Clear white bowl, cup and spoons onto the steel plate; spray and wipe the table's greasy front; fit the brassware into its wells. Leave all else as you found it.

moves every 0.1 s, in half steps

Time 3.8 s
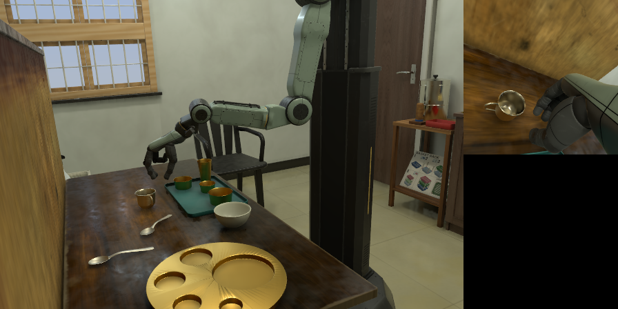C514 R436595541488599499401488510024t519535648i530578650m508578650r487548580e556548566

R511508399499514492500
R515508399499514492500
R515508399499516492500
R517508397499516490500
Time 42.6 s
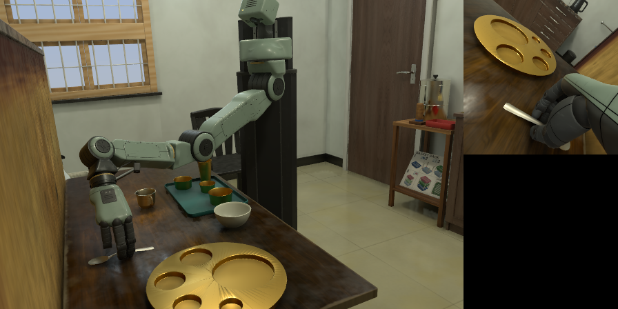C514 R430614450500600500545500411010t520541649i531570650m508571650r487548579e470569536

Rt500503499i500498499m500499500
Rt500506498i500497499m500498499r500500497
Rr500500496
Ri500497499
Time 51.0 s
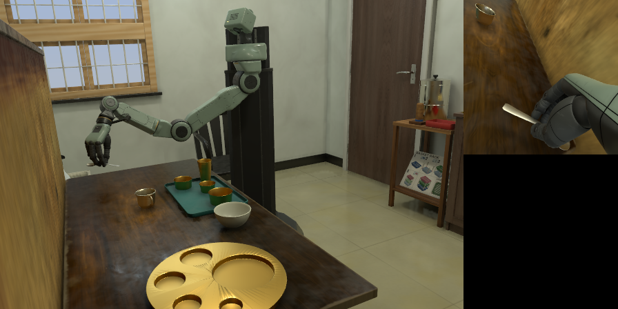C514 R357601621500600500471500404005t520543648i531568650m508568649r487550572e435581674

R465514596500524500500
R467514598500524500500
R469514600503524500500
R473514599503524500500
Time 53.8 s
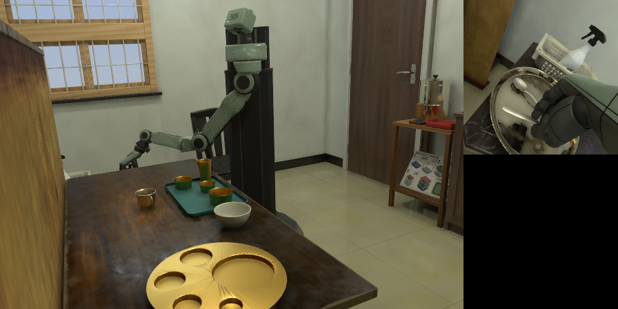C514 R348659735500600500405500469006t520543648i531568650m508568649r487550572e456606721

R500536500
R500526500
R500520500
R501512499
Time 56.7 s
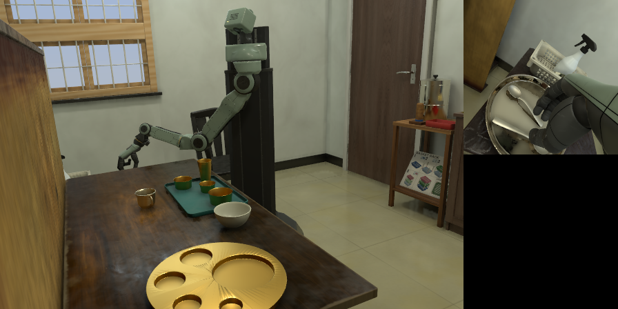C514 R348649735500600500405500469024t520534648i531578650m509578649r487548580e456606722

hold
R500484500t500496500i500504500m500504500
R500466500t500492500i500508500m500508500
R499444499t500489500i500510500m500511500
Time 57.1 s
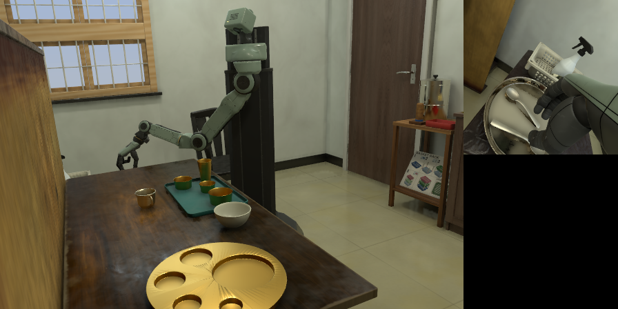C514 R348644735500600500405500469035t520529648i531584650m509583649r487548580e455605722

R499426493t500488500i500511500m500511500
R493416473500498500500t500489500i500511500m500511500
R489420452500496500500t500489500i500511500m500511500
R484440426500494500500t500489500i500511500m500511500
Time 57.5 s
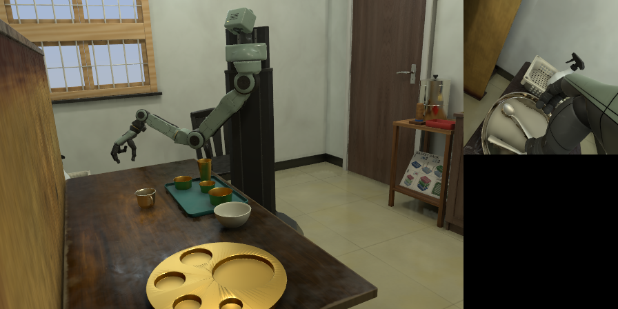C514 R346626727499600500405499467063t519515648i531597650m509598650r487548580e451602720

R479462409500492500500t500488500i500511500m500511500
R479476401500490500500t500488500i500511500m500511500
R482482398500490500500t500489500i500511500m500511500
R485482398499490501500t500489500i500511500m499511500
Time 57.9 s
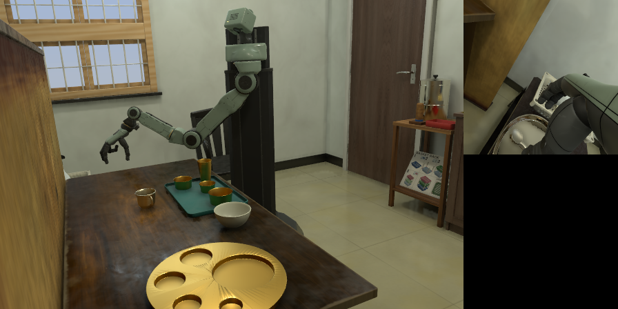C514 R341621704499600501408499461092t519501648i531612650m509612650r487548580e446599711

R486480397499490501500t500489500i500509500m499511500
R490482398499490501500t500489499i500510499m500511500
R495482397499492501500t500492499i500507499m500509500
R497482397499492501500i500505499
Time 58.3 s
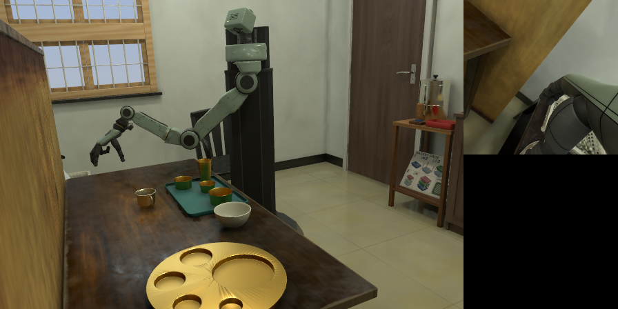C514 R339617681498600500411498454115t519488648i531624649m508625650r487548580e443597701

R500480397500490503500m500502500
R504482398500490503500
R507482398499492501500
R512482397499492501500
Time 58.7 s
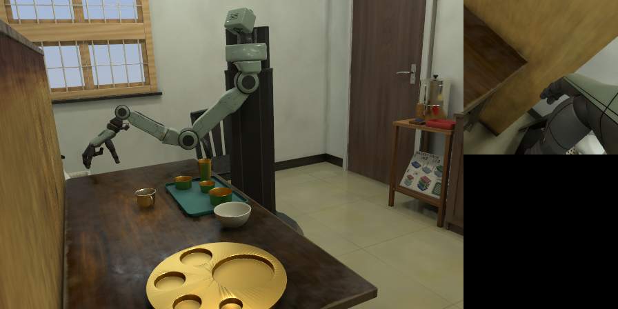C514 R341613658497600500414497448115t519487647i531625649m508626650r487548580e442595691

R514482397497490503500
R517482397499490501500
R520482400499492501500
R523484400499492501500
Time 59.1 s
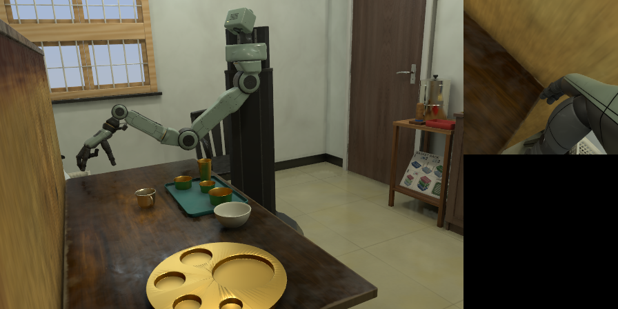C514 R345609635496600499418496442115t519487647i531625649m508626650r487548580e442593680

R526482400499492501500
R530482401499490501500
R534482403499490501500
R537482403499492501500
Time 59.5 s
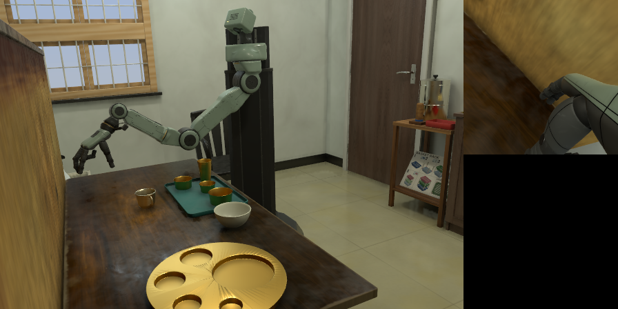C514 R351605613495600498423495437115t519487647i531625649m508626650r487548580e444590669

R538482404499492501500
R541482404499492501500
R545484406499492501500
R548484409499490501500
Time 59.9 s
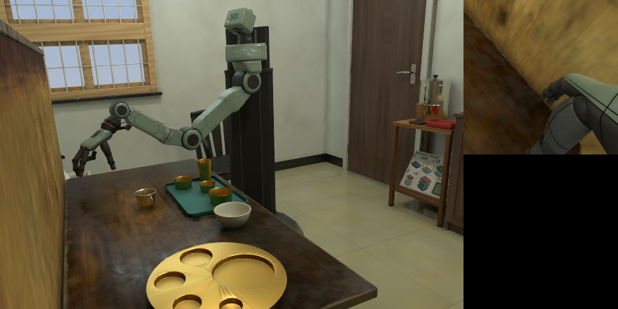C514 R361602592494600497427494432115t519487647i531625649m508626650r487548580e447588658

R550482410499490501500
R552482410497492500500
R557482412497492500500
R559484415499492501500
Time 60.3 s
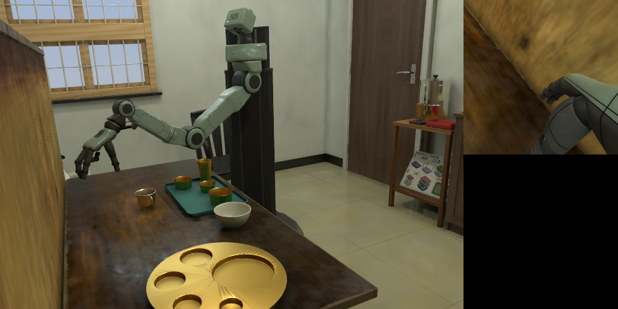C514 R373598572494600496431493428115t519487647i531625649m508626650r487548580e452585648

R561482416499492501500
R564482419499490501500
R565482420499490501500
R568484423497492500500
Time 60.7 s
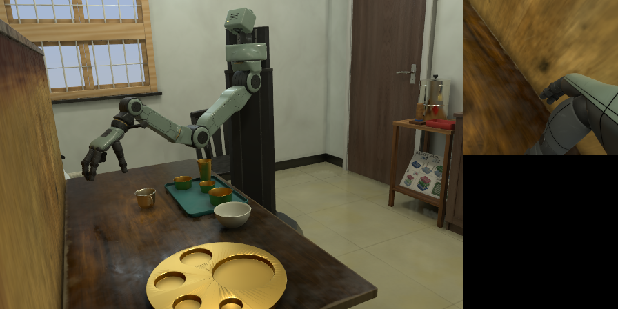C514 R387594554493600495437492423115t519487647i531625649m508626650r487548580e458582638

R571484423497492500500
R573484426499492501500
R575482428499492501500
R576482432497492500500
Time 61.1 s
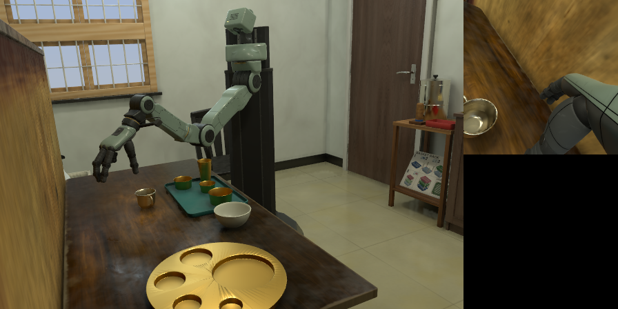C514 R404590537493600493441490420115t519487647i531625649m508626650r487548580e465579629

R579484432497492500500
R582484435499492501500
R582484438499490501500
R584484441497490500500
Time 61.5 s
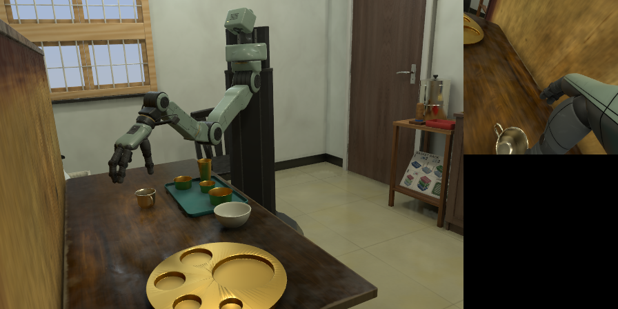C514 R422587523493599491447489416115t519487647i531625649m508626650r487548580e473576622

R586482442499492499500
R586482445500492500500
R589484448499492501500
R591484451497492500500
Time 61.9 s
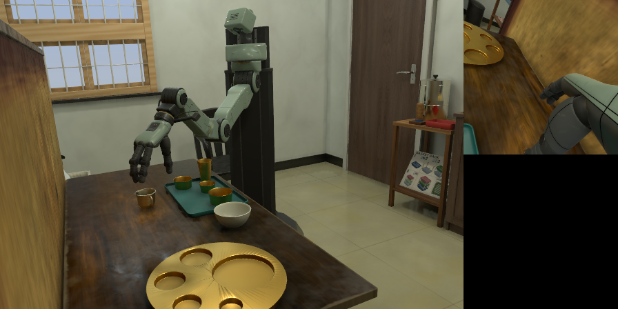C514 R442583510493599490452488413115t519487647i531625649m508626650r487548580e483572615

R593484452497492500500
R594484456497492500500
R594484459497492500500
R595484460500492500500
